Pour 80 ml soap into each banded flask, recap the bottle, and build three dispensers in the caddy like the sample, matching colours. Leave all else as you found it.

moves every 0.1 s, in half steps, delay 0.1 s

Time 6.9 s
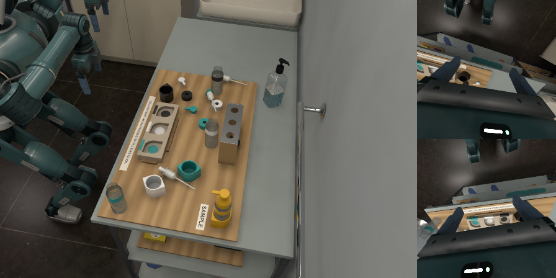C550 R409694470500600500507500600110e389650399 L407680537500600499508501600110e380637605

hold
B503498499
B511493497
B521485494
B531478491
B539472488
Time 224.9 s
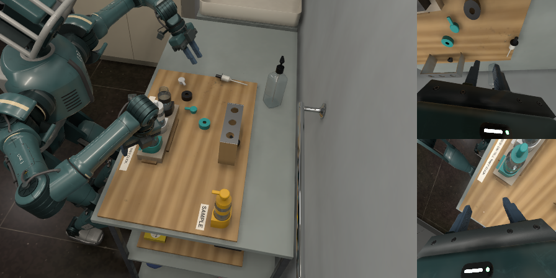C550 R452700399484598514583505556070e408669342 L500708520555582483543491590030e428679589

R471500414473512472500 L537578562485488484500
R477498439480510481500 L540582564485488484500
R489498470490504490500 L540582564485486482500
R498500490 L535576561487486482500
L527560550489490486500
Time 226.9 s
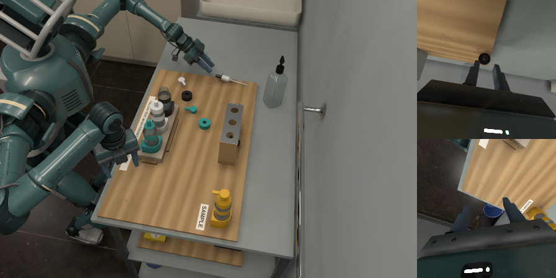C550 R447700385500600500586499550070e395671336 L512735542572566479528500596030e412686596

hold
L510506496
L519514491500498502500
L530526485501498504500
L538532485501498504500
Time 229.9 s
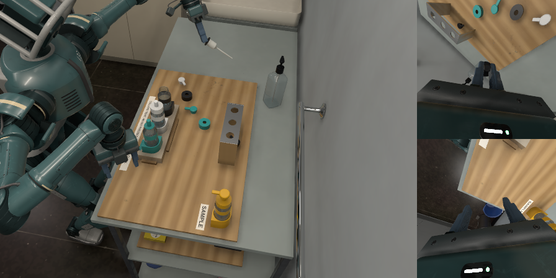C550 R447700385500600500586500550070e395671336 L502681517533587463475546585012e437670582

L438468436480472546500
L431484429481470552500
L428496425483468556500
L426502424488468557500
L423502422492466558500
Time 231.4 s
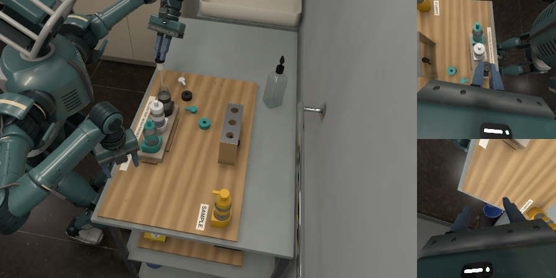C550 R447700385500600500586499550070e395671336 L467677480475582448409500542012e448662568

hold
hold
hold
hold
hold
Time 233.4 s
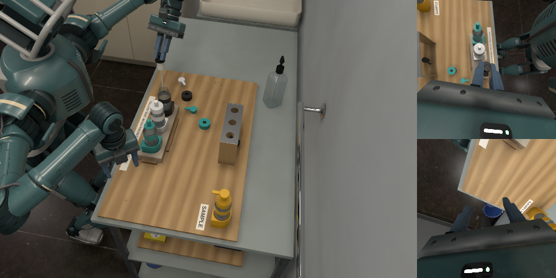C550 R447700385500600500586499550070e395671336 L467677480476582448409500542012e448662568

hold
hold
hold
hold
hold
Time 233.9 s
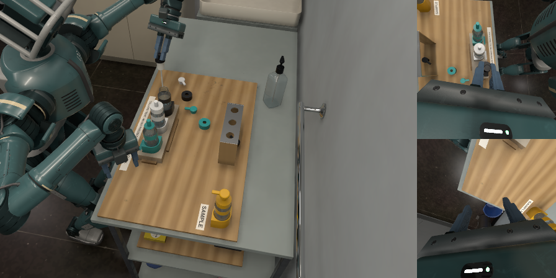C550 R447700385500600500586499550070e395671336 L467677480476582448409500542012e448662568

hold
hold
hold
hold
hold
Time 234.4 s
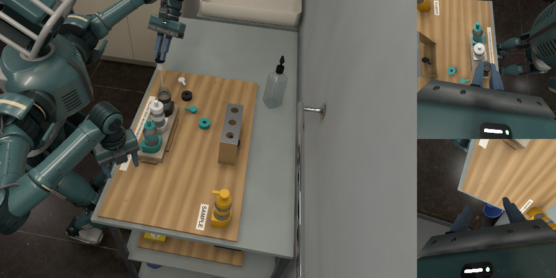C550 R447700385500600500586499550070e395671336 L467677480476582448409500542012e448662568

hold
hold
hold
hold
hold
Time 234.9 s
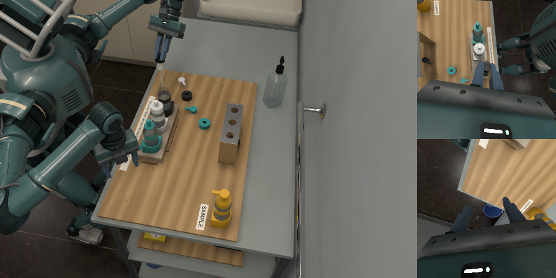C550 R447700385500600500586499550070e395671336 L467677480476582448409500542012e448662568

hold
hold
hold
hold
hold
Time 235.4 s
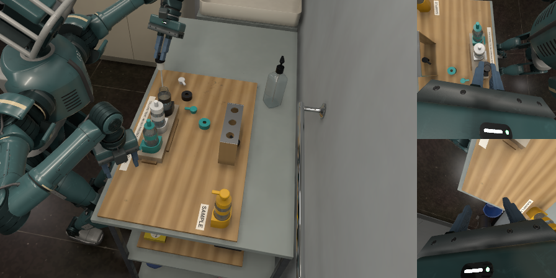C550 R447700385500600500586499550070e395671336 L467677480476582448409500542012e448662568

hold
hold
hold
hold
hold
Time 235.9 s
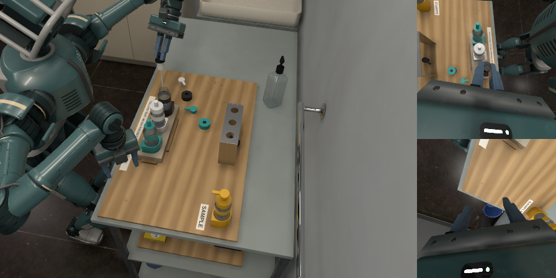C550 R447700385500600500586499550070e395671336 L467677480476582448409500542012e448662568

hold
hold
hold
hold
hold
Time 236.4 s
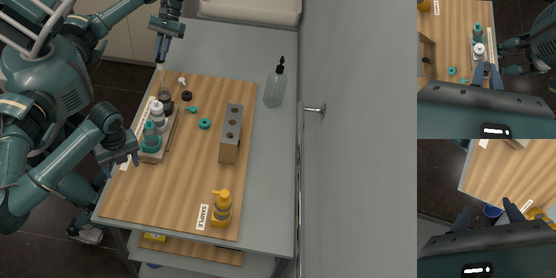C550 R447700385500600500586499550070e395671336 L467677480476582448409500542012e448662568

hold
hold
hold
hold
hold
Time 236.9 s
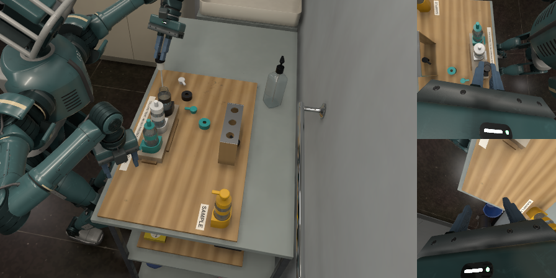C550 R447700385500600500586499550070e395671336 L467677480476582448409500542012e448662568

hold
hold
hold
hold
hold
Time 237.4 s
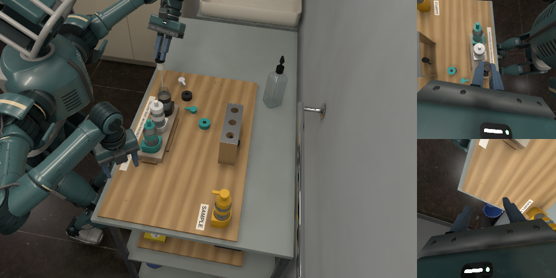C550 R447700385500600500586499550070e395671336 L467677480476582448409500542012e448662568

hold
hold
hold
hold
hold
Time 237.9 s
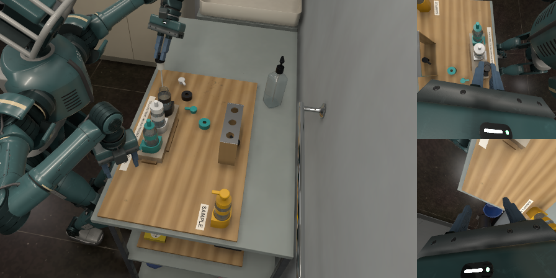C550 R447700385500600500586499550070e395671336 L467677480476582448409500542012e448662568

hold
hold
hold
hold
hold
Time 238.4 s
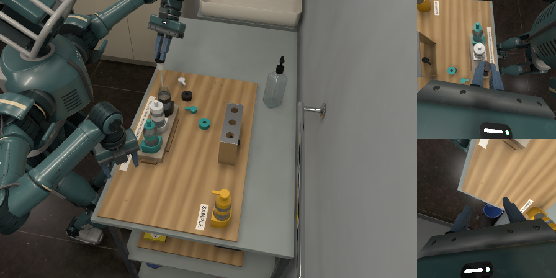C550 R447700385500600500586499550070e395671336 L467677480476582448409500542012e448662568

hold
hold
hold
hold
hold
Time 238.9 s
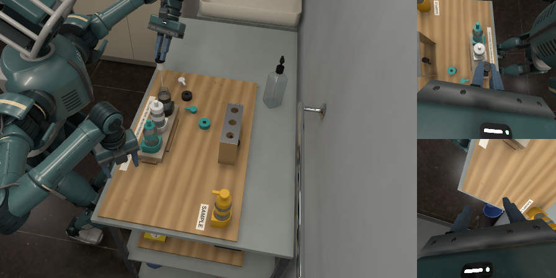C550 R447700385500600500586499550070e395671336 L467677480476582448409500542012e448662568

hold
hold
hold
hold
hold
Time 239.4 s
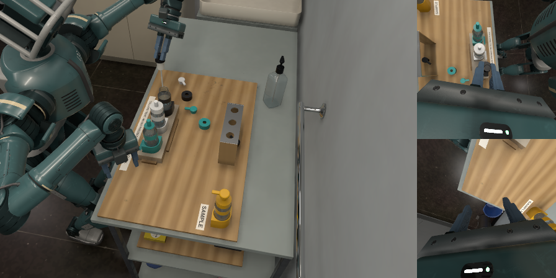C550 R447700385500600500586499550070e395671336 L467677480476582448409500542012e448662568

hold
hold
hold
hold
L502508500
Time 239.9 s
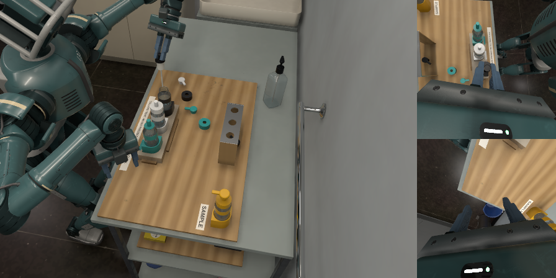C550 R447700385500600500586499550070e395671336 L467677480476582448409500542012e448662568

L504518497500500502500
L503538495
L503558495
L502570500
L502572502
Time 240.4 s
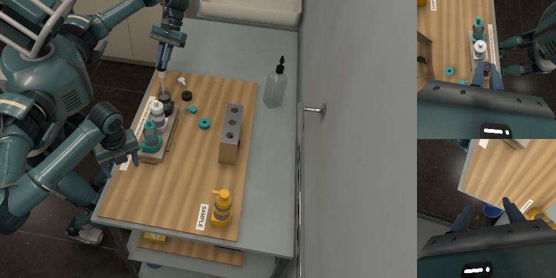C550 R447700385500600500586499550070e395671336 L467689479475582448410499543012e448667570

L500566500e494520513
L500558500
L500548500
L500542500
L500538500
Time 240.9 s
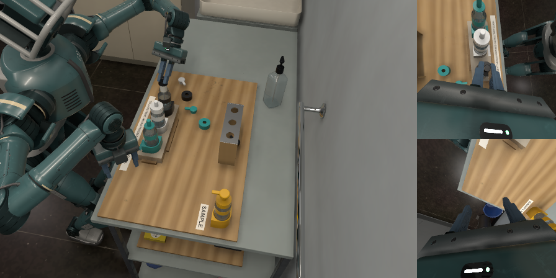C550 R447700385500600500586499550070e395671336 L467704479475582448410499543012e448673573

L500532500500498500500
L500522500
L500514500
hold
hold
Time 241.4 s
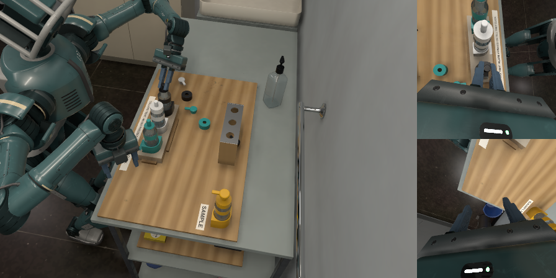C550 R447700385500600500586499550070e395671336 L467709479475582448409499542012e447675573

hold
hold
hold
hold
hold
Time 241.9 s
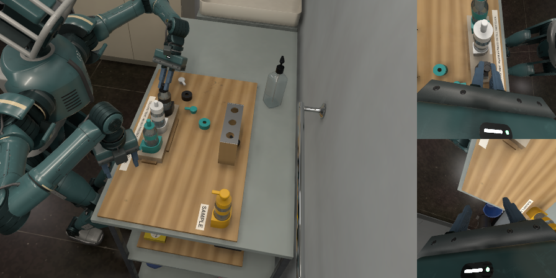C550 R447700385500600500586499550070e395671336 L467709479475582448409499542012e447675573

hold
hold
hold
hold
hold
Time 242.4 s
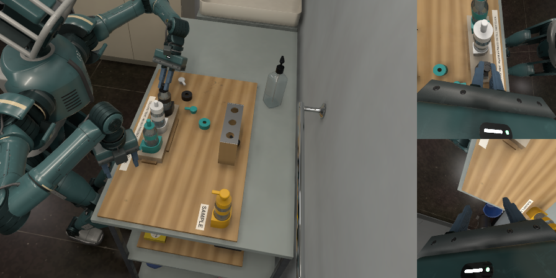C550 R447700385500600500586499550070e395671336 L467709479475582448409499542012e447675573

hold
hold
hold
hold
hold
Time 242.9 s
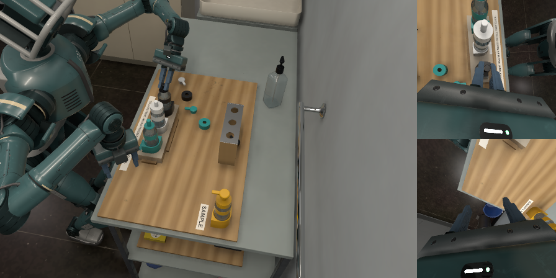C550 R447700385500600500586499550070e395671336 L467709479475582448409499542012e447675573

hold
hold
hold
hold
hold
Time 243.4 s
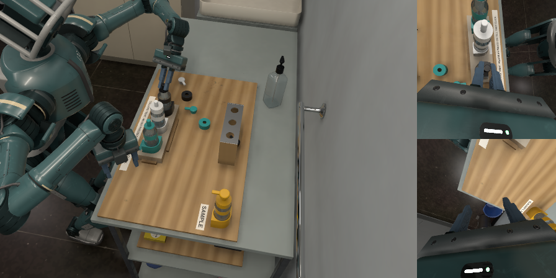C550 R447700385500600500586499550070e395671336 L467709479475582448409499542012e447675573

hold
hold
hold
hold
hold
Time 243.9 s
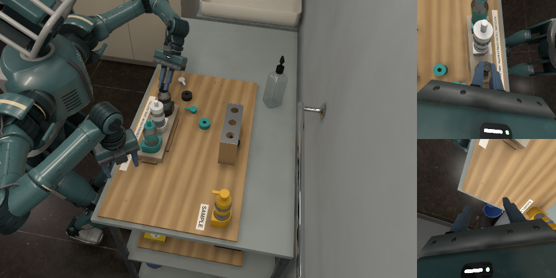C550 R447700385500600500586499550070e395671336 L467709479475582448409499542012e447675573

hold
hold
hold
hold
hold
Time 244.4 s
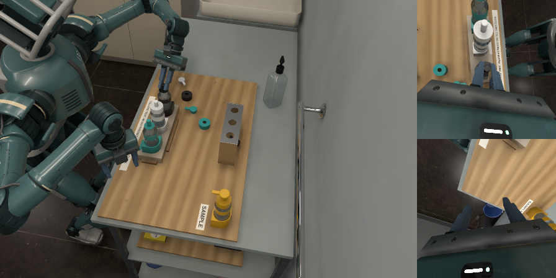C550 R447700385500600500586499550070e395671336 L467709479475582448409499542012e447675573

hold
hold
hold
hold
hold
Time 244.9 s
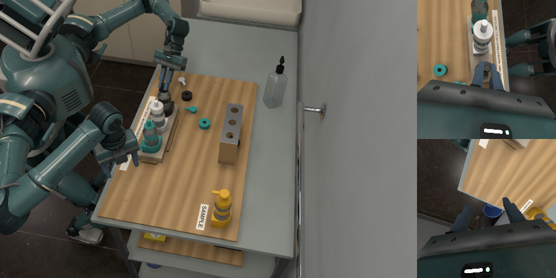C550 R447700385500600500586499550070e395671336 L467709479475582448409499542012e447675573

hold
hold
hold
hold
hold
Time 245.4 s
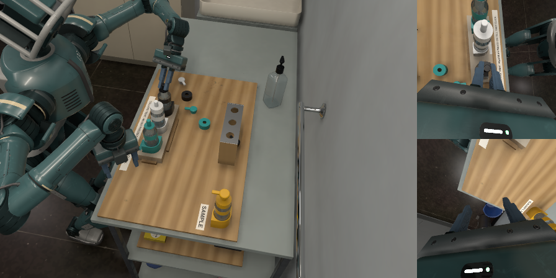C550 R447700385500600500586499550070e395671336 L467709479475582448409499542012e447675573

hold
hold
hold
hold
hold
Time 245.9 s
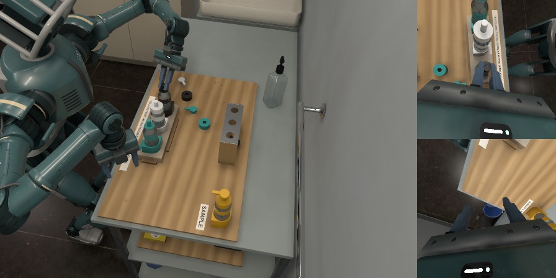C550 R447700385500600500586499550070e395671336 L467709479475582448409499542012e447675573

hold
hold
hold
hold
hold
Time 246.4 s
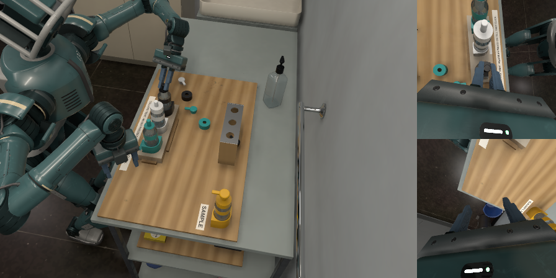C550 R447700385500600500586499550070e395671336 L467709479475582448409499542012e447675573

hold
hold
hold
hold
hold
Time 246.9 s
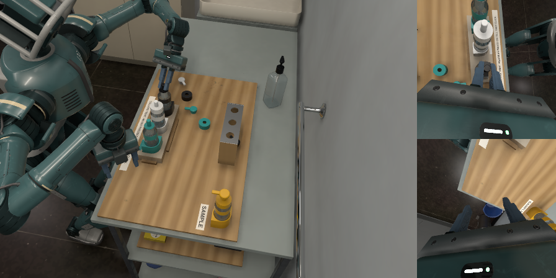C550 R447700385500600500586499550070e395671336 L467709479475582448409499542012e447675573

hold
hold
hold
hold
hold
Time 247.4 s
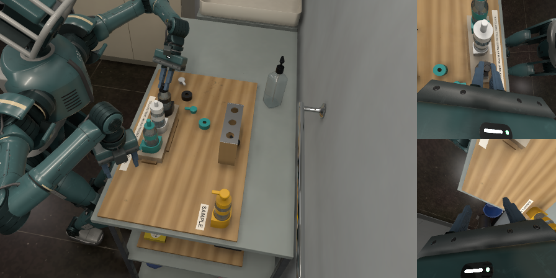C550 R447700385500600500586499550070e395671336 L467709479475582448409499542012e447675573

hold
hold
hold
hold
hold
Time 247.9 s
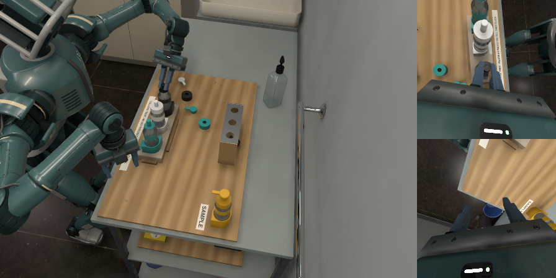C550 R447700385500600500586499550070e395671336 L467709479475582448409499542012e447675573

hold
hold
hold
hold
hold
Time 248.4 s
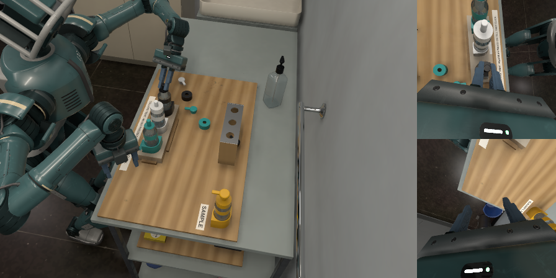C550 R447700385500600500586499550070e395671336 L467709479475582448409499542012e447675573

hold
hold
hold
hold
hold
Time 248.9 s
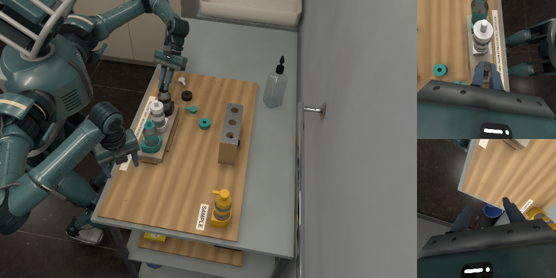C550 R447700385500600500586499550070e395671336 L467709479475582448409499542012e447675573

hold
hold
hold
hold
hold
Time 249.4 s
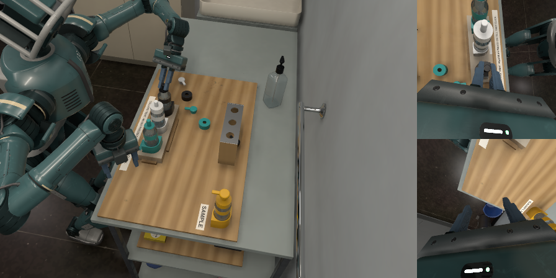C550 R447700385500600500586499550070e395671336 L467709479475582448409499542012e447675573

hold
hold
hold
hold
hold
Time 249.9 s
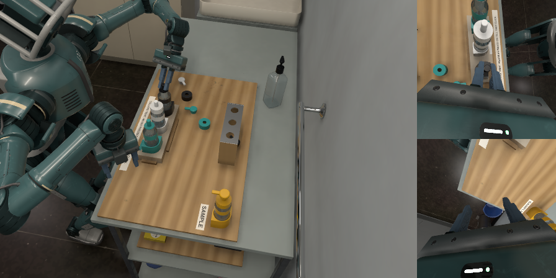C550 R447700385500600500586499550070e395671336 L467709479475582448409499542012e447675573

hold
hold
hold
hold
hold
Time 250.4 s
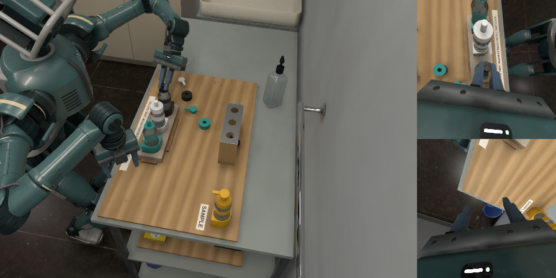C550 R447700385500600500586499550070e395671336 L467709479475582448409499542012e447675573

hold
hold
hold
hold
hold
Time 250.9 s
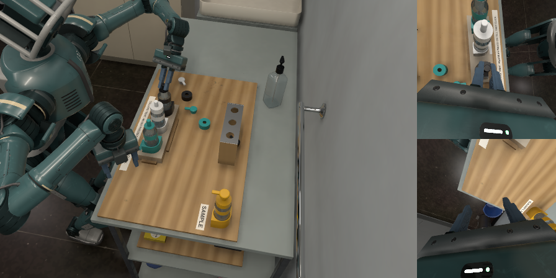C550 R447700385500600500586499550070e395671336 L467709479475582448409499542012e447675573

hold
hold
hold
hold
hold
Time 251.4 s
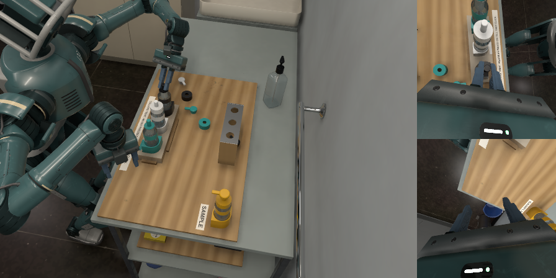C550 R447700385500600500586499550070e395671336 L467709479475582448409499542012e447675573

hold
hold
hold
hold
hold
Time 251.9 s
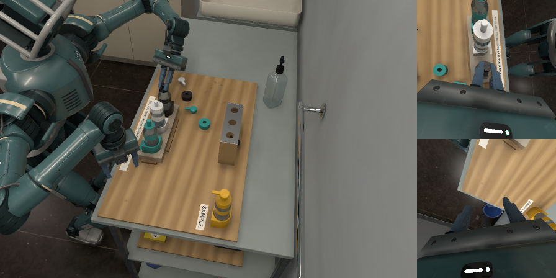C550 R447700385500600500586499550070e395671336 L467709479475582448409499542012e447675573

hold
hold
hold
hold
hold
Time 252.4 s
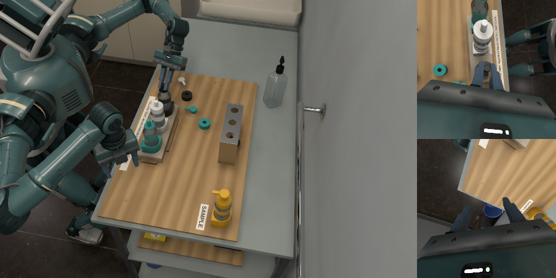C550 R447700385500600500586499550070e395671336 L467709479475582448409499542012e447675573

hold
hold
hold
hold
hold
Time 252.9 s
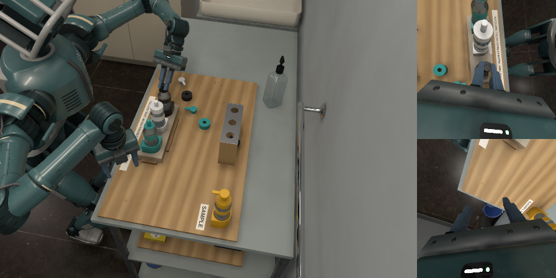C550 R447700385500600500586499550070e395671336 L467709479475582448409499542012e447675573

hold
hold
hold
hold
hold
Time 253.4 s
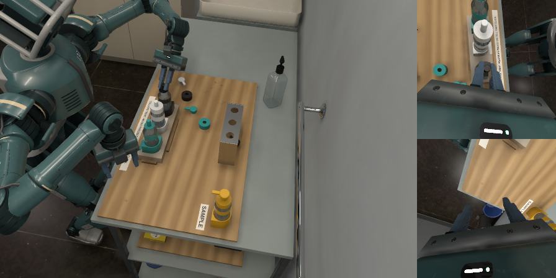C550 R447700385500600500586499550070e395671336 L467709479475582448409499542012e447675573

hold
hold
hold
hold
hold
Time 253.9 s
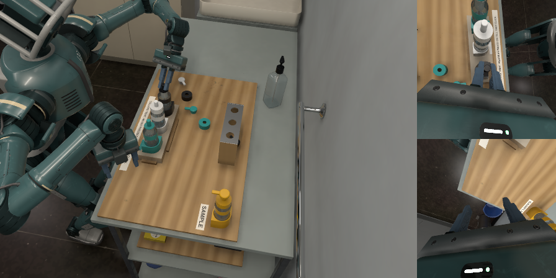C550 R447700385500600500586499550070e395671336 L467709479475582448409499542012e447675573

hold
hold
hold
hold
hold
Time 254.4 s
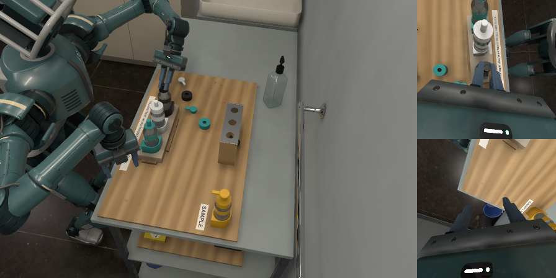C550 R447700385500600500586499550070e395671336 L467709479475582448409499542012e447675573

hold
hold
hold
hold
hold
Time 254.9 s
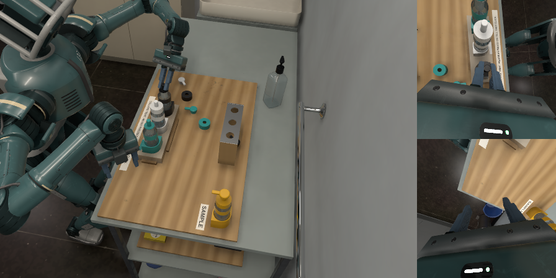C550 R447700385500600500586499550070e395671336 L467709479475582448409499542012e447675573

hold
hold
hold
hold
hold
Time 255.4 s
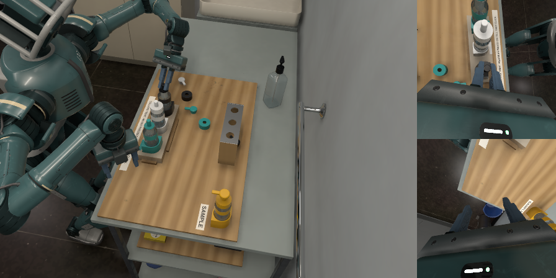C550 R447700385500600500586499550070e395671336 L467709479475582448409499542012e447675573

hold
hold
hold
hold
hold
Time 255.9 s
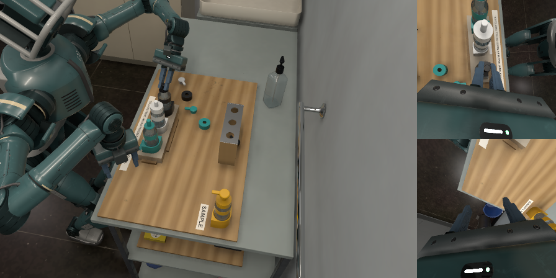C550 R447700385500600500586499550070e395671336 L467709479475582448409499542012e447675573

hold
hold
hold
hold
hold
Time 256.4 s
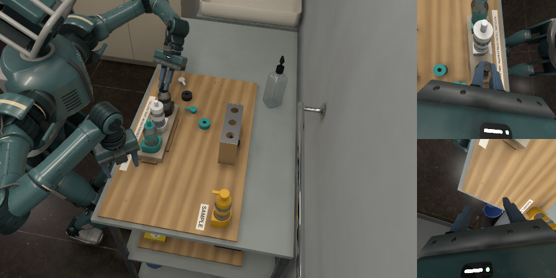C550 R447700385500600500586499550070e395671336 L467709479475582448409499542012e447675573

hold
hold
hold
hold
hold
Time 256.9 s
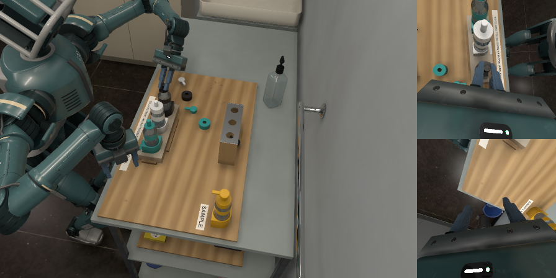C550 R447700385500600500586499550070e395671336 L467709479475582448409499542012e447675573

hold
hold
hold
hold
hold
